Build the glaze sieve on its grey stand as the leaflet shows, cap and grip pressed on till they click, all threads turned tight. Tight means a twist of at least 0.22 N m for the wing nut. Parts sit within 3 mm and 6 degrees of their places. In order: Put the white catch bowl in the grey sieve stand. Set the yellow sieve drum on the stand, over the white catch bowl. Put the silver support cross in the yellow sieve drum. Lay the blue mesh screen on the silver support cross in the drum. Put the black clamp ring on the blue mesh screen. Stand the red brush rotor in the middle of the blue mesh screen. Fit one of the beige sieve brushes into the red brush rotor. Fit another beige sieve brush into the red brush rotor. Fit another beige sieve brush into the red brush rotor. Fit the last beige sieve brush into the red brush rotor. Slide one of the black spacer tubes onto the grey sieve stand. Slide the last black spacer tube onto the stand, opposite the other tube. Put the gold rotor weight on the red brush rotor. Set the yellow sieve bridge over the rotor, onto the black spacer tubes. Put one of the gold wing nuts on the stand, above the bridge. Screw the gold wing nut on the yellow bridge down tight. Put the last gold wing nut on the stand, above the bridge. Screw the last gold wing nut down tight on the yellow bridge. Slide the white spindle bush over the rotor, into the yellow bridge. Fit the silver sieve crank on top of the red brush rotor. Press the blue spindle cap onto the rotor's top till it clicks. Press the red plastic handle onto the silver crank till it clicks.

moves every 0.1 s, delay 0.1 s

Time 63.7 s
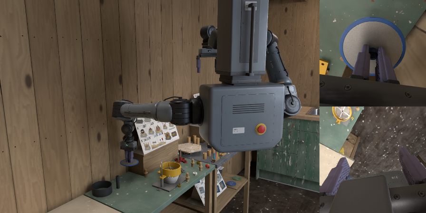C510 R570522629500600500599500515094e634483590 L456660648500600501407500538016e452564580

L552498492
L553498492e502499504
L553498493500500500500e505499509
L553499495e508502512
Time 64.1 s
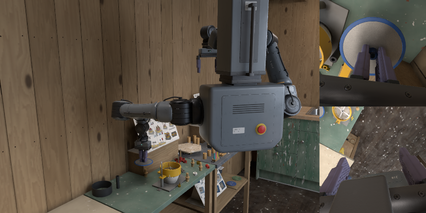C510 R570522629500600500599500515094e634483590 L479659644499600501407499538016e453564581

L553501496e511502516
L553502495e514497520
L552502495e516497521
L549502495e516501519
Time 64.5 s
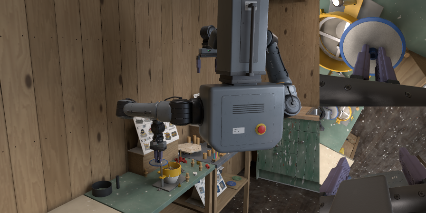C510 R570522629500600500599500515094e634483590 L502659642499600501407499538016e459564589

L538502495e515502517
L526501496e510498511
L513500499e507497508
L504500500
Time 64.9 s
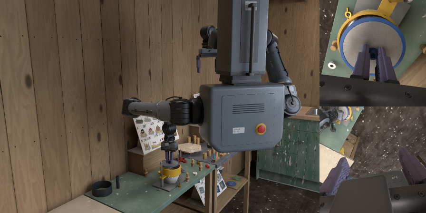C510 R570522629500600500599500515094e634483590 L515660640500600501407499538016e465564594

hold
hold
L499505500
L499511499
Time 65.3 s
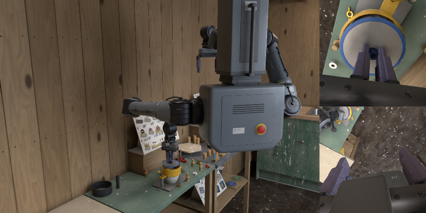C510 R570522629500600500599500515094e634483590 L515661640500600501407500538016e464564594

L500511499
L500507500
L500503501
hold
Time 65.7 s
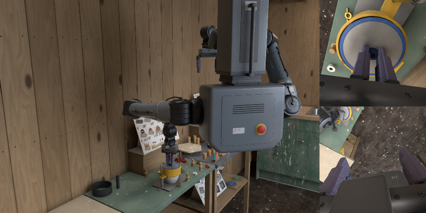C510 R570522629500600500599500515094e634483590 L515664639500600501407500538016e465566594

L500500500
hold
L500501500
L500504500
L500506500
L500504500
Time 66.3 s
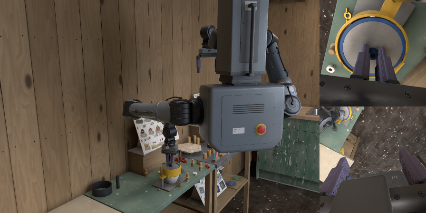C510 R570522629500600500599500515094e634483590 L515666639500600500407500538016e465567595

hold
hold
L500507500
L500514500
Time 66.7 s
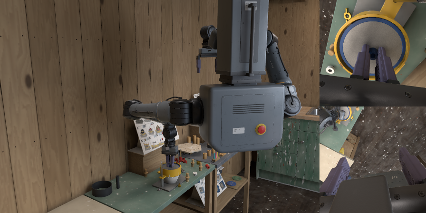C510 R570522629500600500599500515094e634483590 L515667639500600500407500538016e465568595

L500515500
L499511500
L500506500
hold
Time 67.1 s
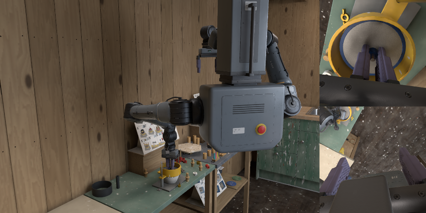C510 R570522629500600500599500515094e634483590 L515672639500600501407500538016e466571595

L500500500
hold
L500500500500500500511
hold
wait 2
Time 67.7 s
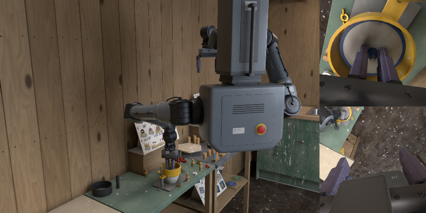C510 R570522629500600500599500515094e634483590 L515672639500600501407500538027e466571595

hold
hold
L500491500
L499480499
L494471498
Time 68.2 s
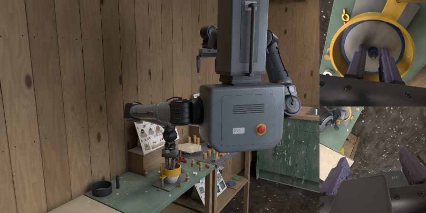C510 R570522629500600500599500515094e634483590 L515668639500600501407500538027e465569594

L487469495e488480490
L474478490
L463491486
L456500482
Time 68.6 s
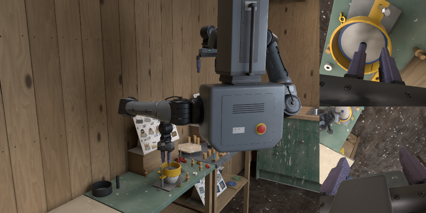C510 R570522629500600500599500515094e633482589 L504659635500600501407500538027e457562586

L453502482
L452503482
L452503482
L453503482e485497468
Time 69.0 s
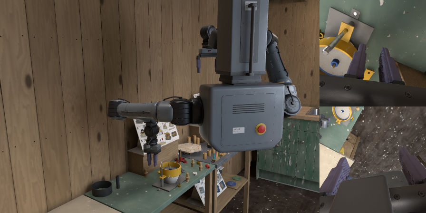C510 R570522629500600500599500515094e634482589 L485660629500600501407500538027e449562574

L452504481e487496468
L452504482e489498469
L452504481e491499471
L452504481
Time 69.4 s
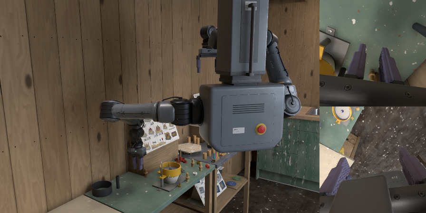C510 R570522629500600500599500515094e634483590 L461662620500600500407500538027e442561557

L453506482
L454511482
L455516483
L458521484
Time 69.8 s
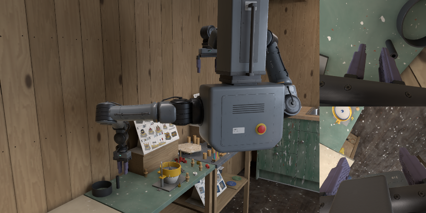C510 R570522629500600500599500515094e634482590 L440666613500600500407500538027e440562548

L462523485
L470519488
L479513492
L490506497
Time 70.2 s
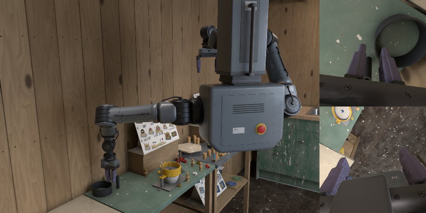C510 R570522629500600500599500515094e634482590 L426675608500600500407500538027e440565547

hold
L500500501
hold
L500502500
L502509499
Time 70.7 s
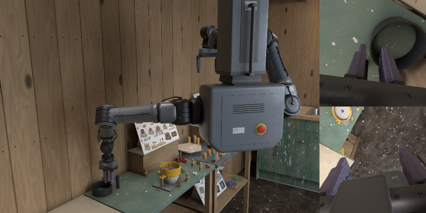C510 R570522629500600500599500515094e634482590 L426675608500600501407500538027e440565548

L503516499
L502519499
L500518499e502503509
L500511500
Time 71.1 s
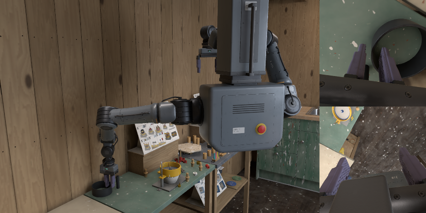C510 R570522629500600500599500515094e634482590 L426683607500600500407500538027e441567551

L500503501500500500500
hold
L500500500500500500473
hold
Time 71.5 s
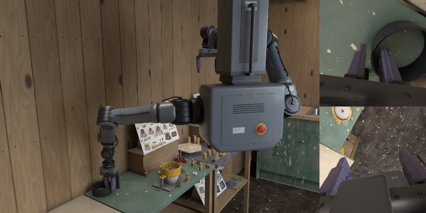C510 R570522629500600500599500515094e633482589 L426684608500600500407500538027e441567552

L500500500
hold
hold
hold
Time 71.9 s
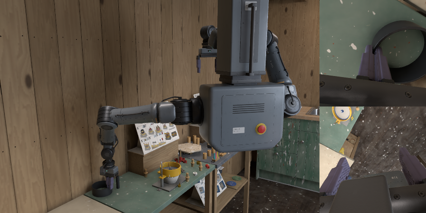C510 R570522629500600500599500515094e633482589 L426684608500600500407500538004e441567552

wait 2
L500489500
L501476500
L502462501
L506452502
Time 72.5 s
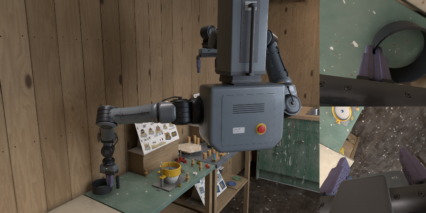C510 R570522629500600500599500515094e633482589 L427677607500600500407500538004e440564547

L512448503
L520451506
L533462510
L544474513
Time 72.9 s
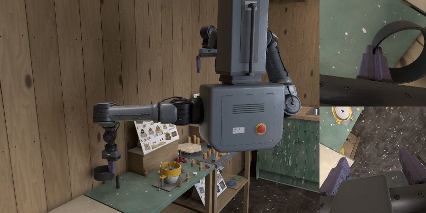C510 R570522629500600500599500515094e633482589 L434655609500600501407499538004e439560541

L550482515
L551485515e501494518
L552486515e503493522
L552486516e503495526
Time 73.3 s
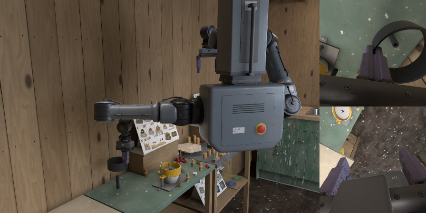C510 R570522629500600500599500515094e633482589 L456647615500600501407499538004e440557549

L552486515e507491530
L552486515e510482535
L552486515e512476536
L551487515e516475538
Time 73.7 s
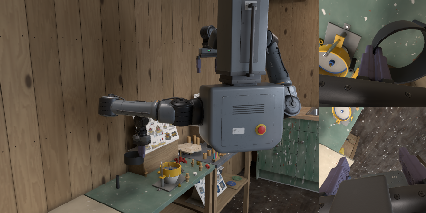C510 R570522629500600500599500515094e634483590 L479641621500600500407499538004e444550564

L551489515e521476541
L552491516e524480541
L553495516e527487541
L553498515
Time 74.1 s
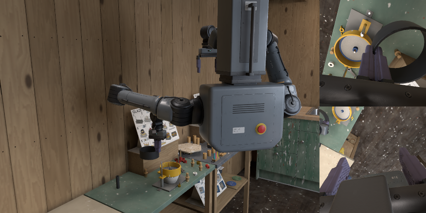C510 R570522629500600500599500515094e634483590 L502637627499600500407499538004e455542582

L550502515
L545509513
L534523510
L522535507e518517521
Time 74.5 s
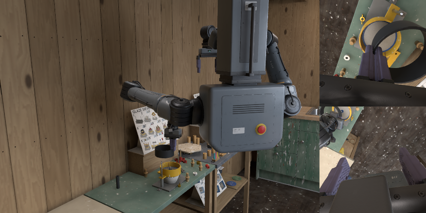C510 R570522629500600500599500515094e634483590 L524639633500600500407500538004e468544597

L511535503
L504526502
L501514500e501514502
L499504500
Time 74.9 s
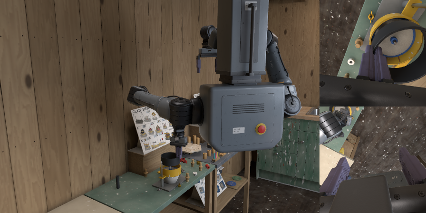C510 R570522629500600500599500515094e634482589 L528653634500600500407500538004e472551600

hold
hold
L500505500
L499510500
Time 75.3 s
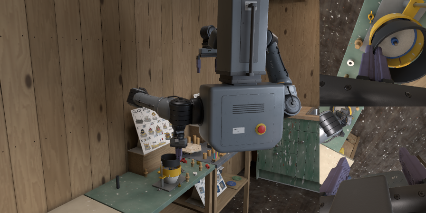C510 R570522629500600500599500515094e634483589 L528653634500600500407500538004e472552600

L499510500
L500507500
L500504500
hold
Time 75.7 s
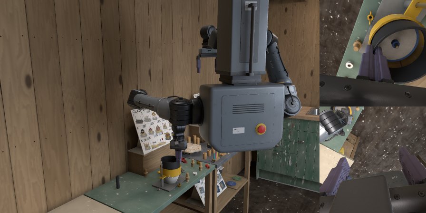C510 R570522629500600500599500515094e634483589 L528657634500600500407500538004e472554601

hold
hold
L500508500
L500516500
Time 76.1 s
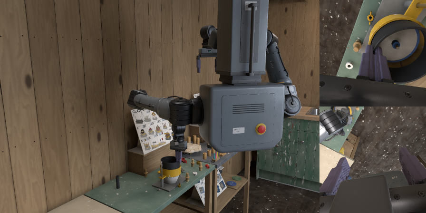C510 R570522629500600500599500515094e634483589 L528659634500600500407500538004e472555601

L501517500
L500512500
L500506500
hold
